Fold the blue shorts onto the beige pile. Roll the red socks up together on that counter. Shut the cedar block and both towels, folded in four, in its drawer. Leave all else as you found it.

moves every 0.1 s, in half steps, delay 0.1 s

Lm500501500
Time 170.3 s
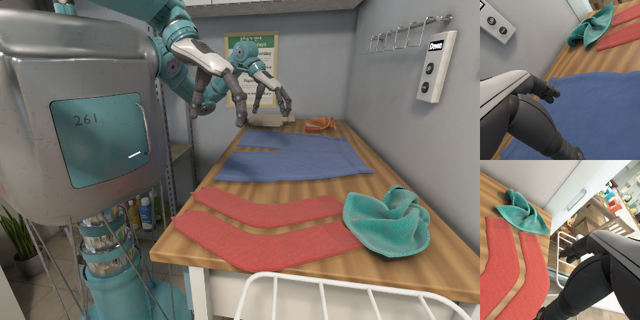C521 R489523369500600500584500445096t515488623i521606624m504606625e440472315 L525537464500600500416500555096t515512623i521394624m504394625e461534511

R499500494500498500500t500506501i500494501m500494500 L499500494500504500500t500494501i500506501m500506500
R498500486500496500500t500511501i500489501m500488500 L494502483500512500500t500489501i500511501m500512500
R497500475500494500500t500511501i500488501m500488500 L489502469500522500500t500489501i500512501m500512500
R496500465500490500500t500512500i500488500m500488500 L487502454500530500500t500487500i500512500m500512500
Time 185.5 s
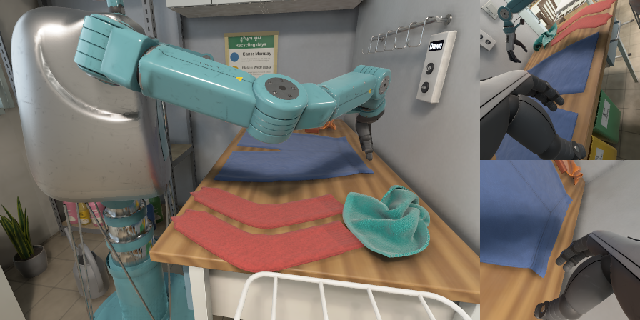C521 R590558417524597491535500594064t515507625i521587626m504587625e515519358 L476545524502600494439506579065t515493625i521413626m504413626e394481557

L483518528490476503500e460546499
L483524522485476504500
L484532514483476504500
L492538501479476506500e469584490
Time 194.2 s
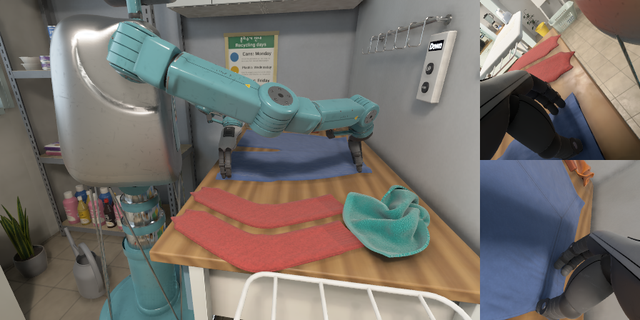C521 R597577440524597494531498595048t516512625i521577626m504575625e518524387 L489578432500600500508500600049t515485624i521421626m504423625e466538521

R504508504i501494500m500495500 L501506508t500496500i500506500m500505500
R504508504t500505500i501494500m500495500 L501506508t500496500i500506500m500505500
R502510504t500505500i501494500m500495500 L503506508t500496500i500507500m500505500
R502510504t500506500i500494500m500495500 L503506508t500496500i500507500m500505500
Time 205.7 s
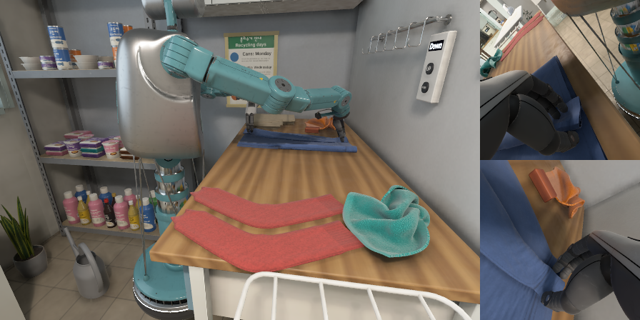C521 R610574509530595500529491595031t515524624i521570625m504570625e529523451 L512574555500600500508500600032t515476624i521430625m504430625e456530613

R501500508502500496500 L503500508
L501498506
R500500502
R500500502500500498500
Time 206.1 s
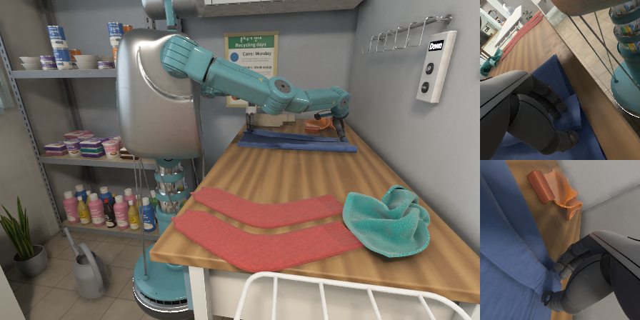C521 R610574510532595502528489595031t515524624i521570625m504570625e529523451 L512574557500600500508500600031t515476624i521430625m504430625e455529613

hold
hold
hold
L502502500502500498500
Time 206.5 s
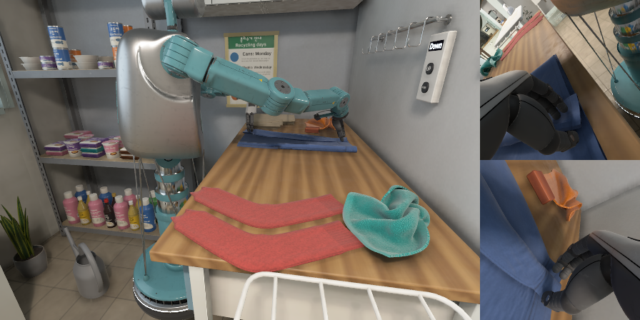C521 R610574511533594502528488595031t515524624i521570625m504570625e528524451 L512574557500600500508500600031t515476624i521430625m504430625e455529613

R498502500502498498500 L502502500506500499500
R498504500504498496500 L502502500510500499500
R500504500504498496500 L502502502512500499500
R500502502506498497500 L502502504512500499500
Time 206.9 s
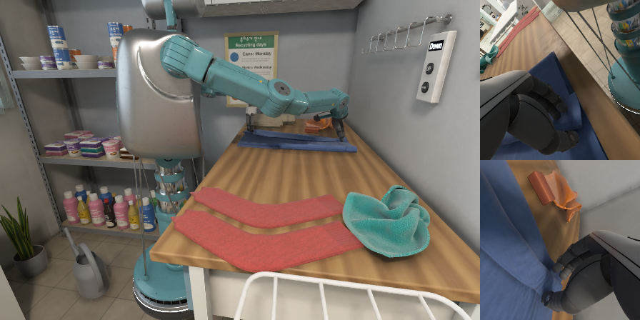C521 R610574511535594504527486595031t515524624i521570625m504570625e528525449 L513574558501600507508493599031t515476624i521430625m504430625e457529613

R500502504507496495500 L504502504510500499500
R499500506507496495500 L503502506510500499500
R499500510507496493500 L503500510508500499500
R498500514509496493500 L504500515508500499500
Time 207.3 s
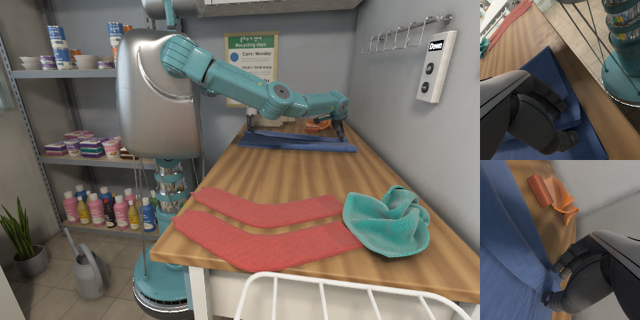C521 R610574512539592510524480595031t515524624i521570625m504570625e527527448 L513575560501599514508486599031t515476624i521430625m504430625e458527613

R500500514509496493500 L506500519508500499500
R500498516509496493500 L506498519508500499500
R500500518507496493500 L506498521508500499500
R500500520507496493500 L506500521508500499500
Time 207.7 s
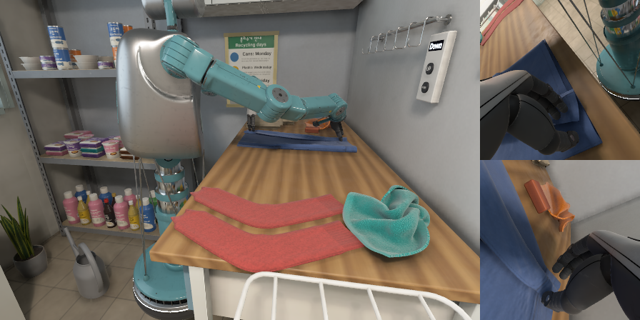C521 R610574516543589517519473594031t515524624i521570625m504570625e526529449 L514574564502598520508480598031t515476624i521430625m504430625e458526613

R500500518509496493500t501501500 L506500521508500499500
R500500516509496493500 L506500521508500501500
R502500516507498493500 L504500521506500501500
R502500518t501500501 L504500519504500498500
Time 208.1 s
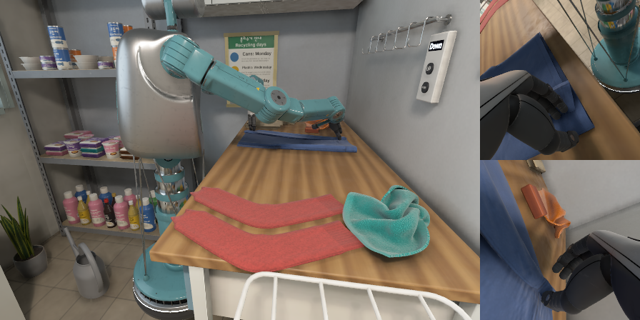C521 R610574520547585523515467593030t515524624i521570625m504570625e525531451 L515574568502597525508475597031t515476624i521430625m504430625e459525614

R500500516 L504498519
R500498516 L504498519
R502500516500498500500t500501500 L504498519
R502500516 L504500519
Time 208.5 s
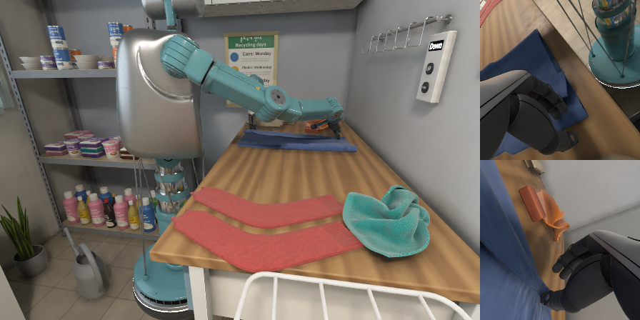C521 R610574523547585523515466593031t515523625i521570625m504570625e525529455 L516574572503597526508474596031t515476624i521430625m504430625e458524615

R500500516 L504500521
R502500514t500502499 L504498519
R502500514 L504498519e499488506
R501500512 L504498515
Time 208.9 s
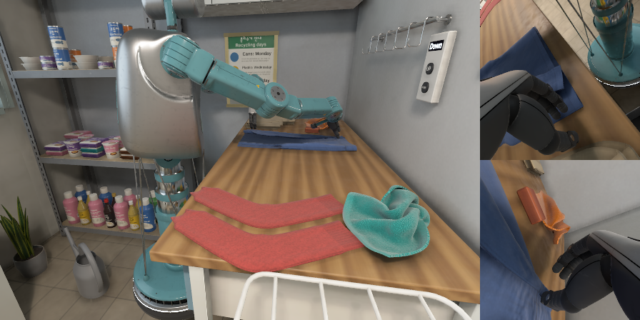C521 R611574526547585523515466593030t515524625i521570625m504570625e525527459 L517574576503597526508474596031t515476624i521430625m504430625e457523616

R501500508 L503500512
hold
Lt499502501
R500500502
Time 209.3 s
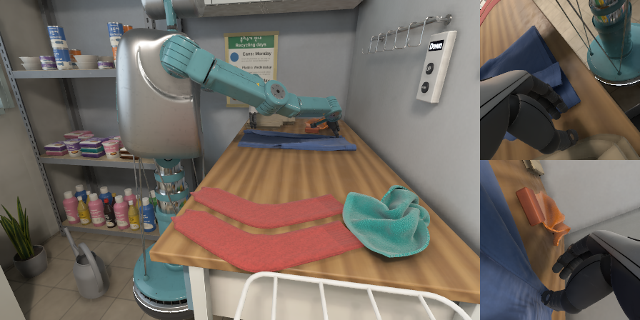C521 R611574528547585523515466593030t515525624i521570625m504570625e526526461 L517573578503597526508474596029t516474624i521430625m504430625e457522616

Lt499503501
R500498500t500497500i500503501m500503500 L500498500t499507501i500497500m500497500
R500486498498502502500t500490500i500508501m500508500 L500486496496500502500t499513500i500492500m500492500
R498472496496504504500t500489500i500508500 L503472490492500503500t499514500
R493458491493506507500t500493500 L504460484488500503500t500508500
